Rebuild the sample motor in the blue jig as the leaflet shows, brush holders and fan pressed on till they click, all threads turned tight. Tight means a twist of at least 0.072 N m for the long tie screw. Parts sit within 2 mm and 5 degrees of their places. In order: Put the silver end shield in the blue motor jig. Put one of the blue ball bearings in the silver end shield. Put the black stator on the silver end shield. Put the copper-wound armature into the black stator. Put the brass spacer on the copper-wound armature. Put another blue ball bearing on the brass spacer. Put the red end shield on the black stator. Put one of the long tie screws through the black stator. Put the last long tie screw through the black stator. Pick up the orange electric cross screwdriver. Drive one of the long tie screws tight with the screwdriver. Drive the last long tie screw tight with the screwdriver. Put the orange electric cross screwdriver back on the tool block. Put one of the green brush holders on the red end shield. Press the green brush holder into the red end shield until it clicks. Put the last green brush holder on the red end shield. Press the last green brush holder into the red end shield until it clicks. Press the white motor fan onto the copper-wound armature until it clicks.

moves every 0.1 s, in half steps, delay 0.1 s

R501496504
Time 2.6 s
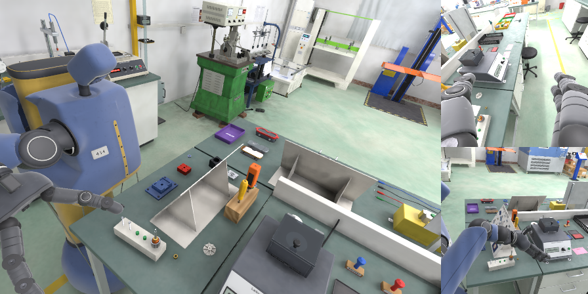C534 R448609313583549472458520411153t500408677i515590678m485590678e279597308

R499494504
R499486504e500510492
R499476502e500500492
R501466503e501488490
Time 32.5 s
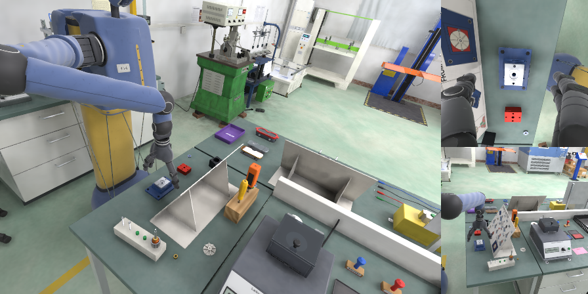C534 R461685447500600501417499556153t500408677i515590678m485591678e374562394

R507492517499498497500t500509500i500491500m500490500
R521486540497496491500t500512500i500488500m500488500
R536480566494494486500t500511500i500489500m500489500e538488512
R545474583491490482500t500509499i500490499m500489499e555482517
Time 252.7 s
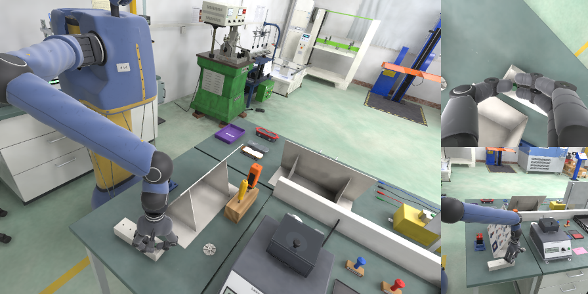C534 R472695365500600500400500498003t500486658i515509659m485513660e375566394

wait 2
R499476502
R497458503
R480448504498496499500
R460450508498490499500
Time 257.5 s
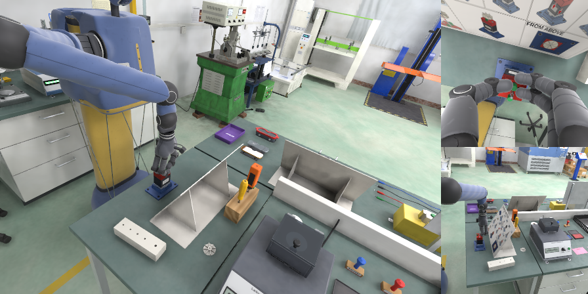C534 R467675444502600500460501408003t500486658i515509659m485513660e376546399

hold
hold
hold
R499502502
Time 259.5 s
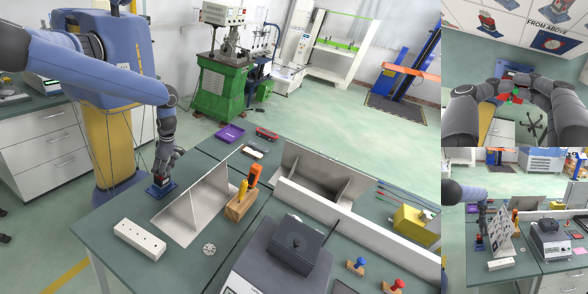C534 R467677444502600500460501408000t500488657i515506657m485513660e377548398

Rm500492496
hold
hold
hold
R501502503
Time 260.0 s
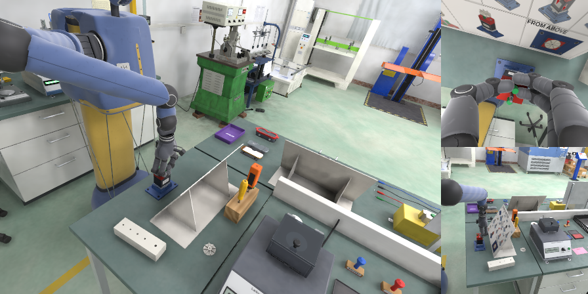C534 R467677444502600500460501408000t500488657i515505658m485513661e377548398

R501504503
R499504504
R499504504
R499504504
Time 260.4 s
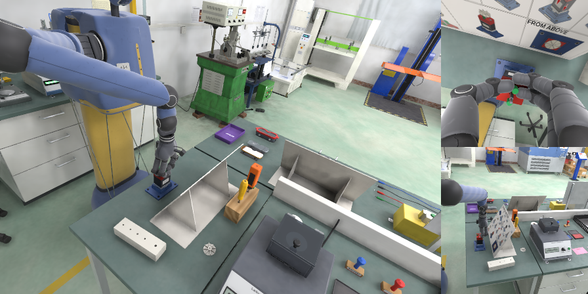C534 R467678444502600500460501408000t500488657i515505658m485513660e377548398

hold
hold
hold
hold
R499498504
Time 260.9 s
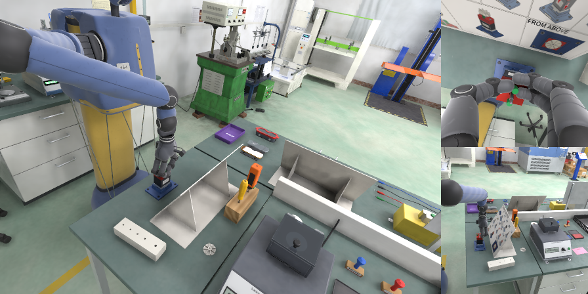C534 R467678444502600500460501408000t500488657i515505658m485513660e378548398

hold
hold
hold
hold
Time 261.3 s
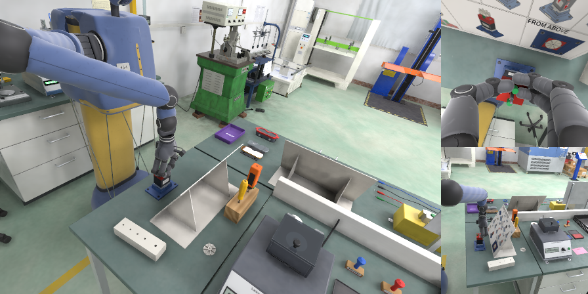C534 R467678444502600500460501408000t500488657i515505658m485513660e377548398

hold
hold
hold
R499498502m500491495
R499496502
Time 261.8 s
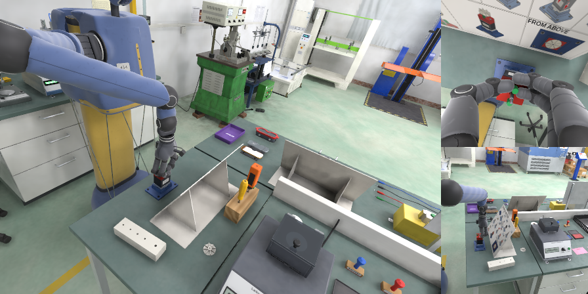C534 R467678444502600500460501408000t500488657i515505658m485513660e377548398

Rt500503499m500492496
Rt500501501i500502501m500493497
Rt500500501i500503501m500494497
hold
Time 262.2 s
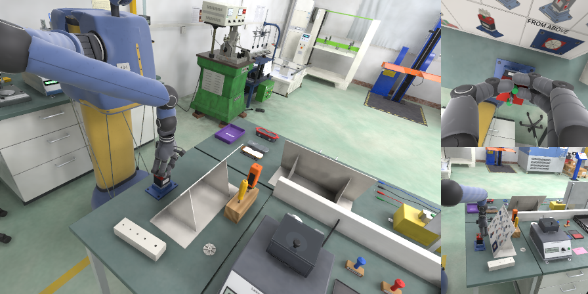C534 R467678444502600500460501408000t500487659i515506658m485513661e377548398

hold
Rt500502499
hold
hold
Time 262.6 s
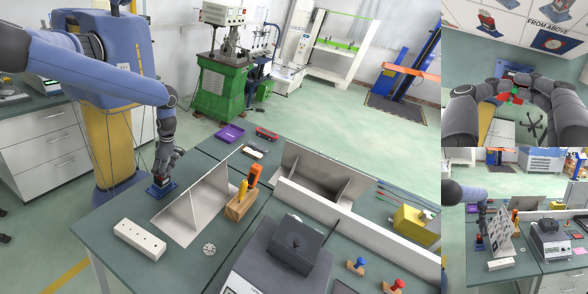C534 R467678444502600500460501408002t500486659i515508659m485513660e377548398

hold
R499496504
hold
hold
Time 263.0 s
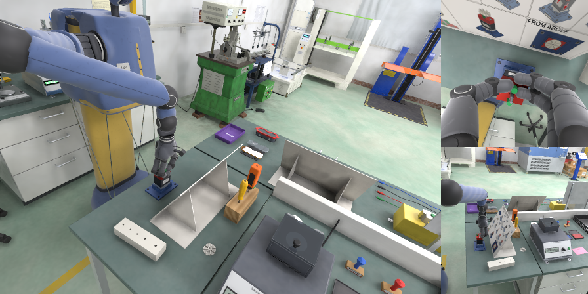C534 R466678444502600500460501408002t500486659i515508659m485513660e377548398

R501496503
Re503494503
hold
hold
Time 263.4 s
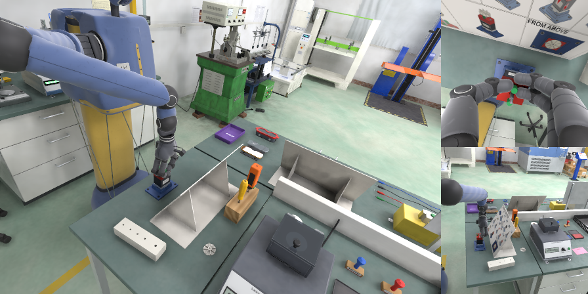C534 R467678444502600500460501408002t500486659i515508659m485513660e378547399

hold
R499498502
R499500502
R499500504
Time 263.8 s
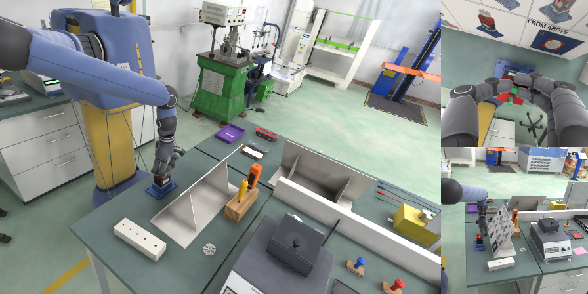C534 R467678444502600500460501408002t500486659i515508659m485512660e378547399

R499500504
hold
R499500502t500503499i500499500
Rt500504498i500498499m500493496
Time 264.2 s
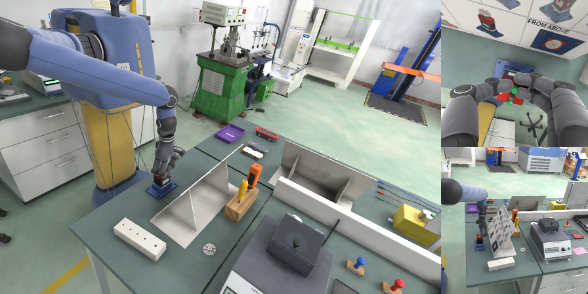C534 R467678444502600500460501408002t500486658i515508659m485512660e378547398

Rt500505498
Ri500498499
Rt500506498i500498499m500492496
Rt500504498m500494497
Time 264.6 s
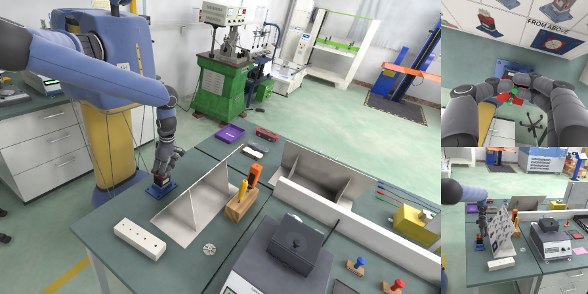C534 R467678444502600500460501408000t500487658i515506658m485512660e378547398

Rt500501499i500501500m500498499
Rt500499500m500501500
Rt500497500i500504501m500502500
Rt500496500i500505500m500503500
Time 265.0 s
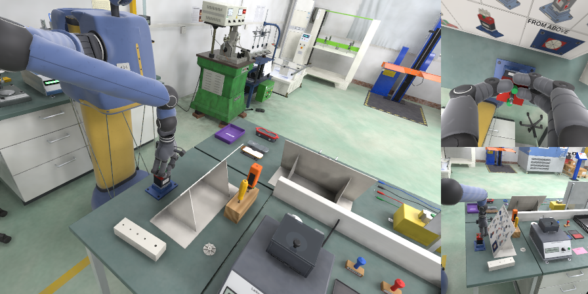C534 R467678444502600500460501408003t500485658i515507658m485514660e378547398

Rt500496500i500505500m500504500
Rt500493500i500510501m500508500
Rt500496501i500509502m500508501
Rt500498500m500507501
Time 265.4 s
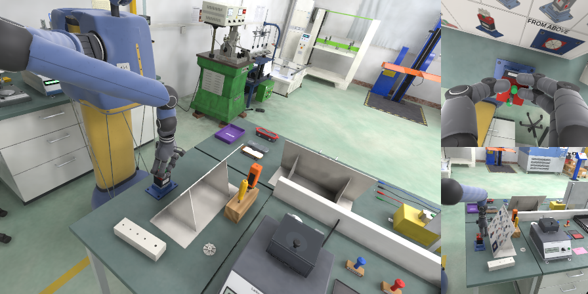C534 R467679444502600500460501408017t500479658i515516659m485519659e378547398

Rm500505501
Ri500502501
Rm500502501
R499496502
R499494502m500500501
R499494504m500500501
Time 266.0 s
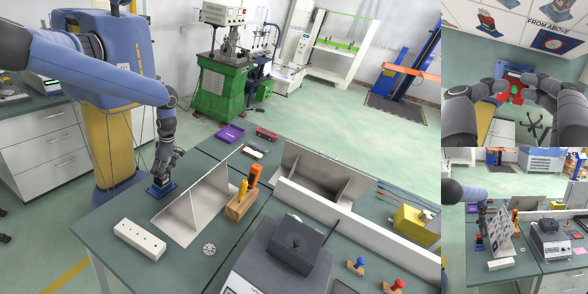C534 R467678444502600500460501408020t500479658i515520660m485523660e378547398

R501492504m500497500
R501490503
R499490502m500497500
R499490504
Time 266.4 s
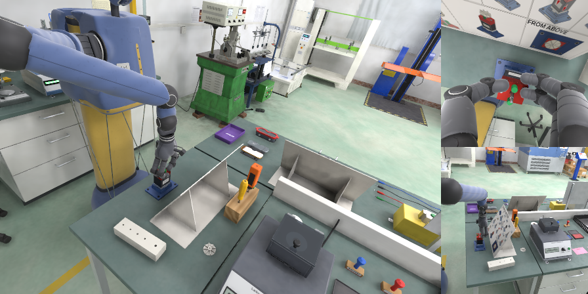C534 R467677444502600500460501408019t500479658i515520660m485521660e377546399

Rm500499500
hold
R499498502
hold
hold
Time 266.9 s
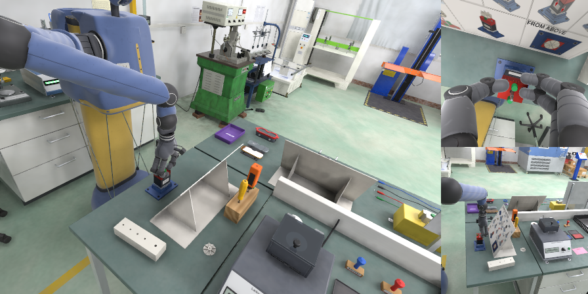C534 R467676444502600500460501408019t500479658i515520660m485520660e377546399

hold
R499480504499500502500
R499464502501500504500
R495466496501500504500
R487484488
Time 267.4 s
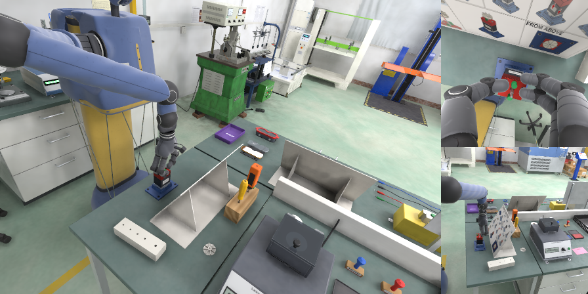C534 R467672444501600501460501408019t500479658i515520660m485520660e376544399

R482496484
R483502486
R490506493
R498510499
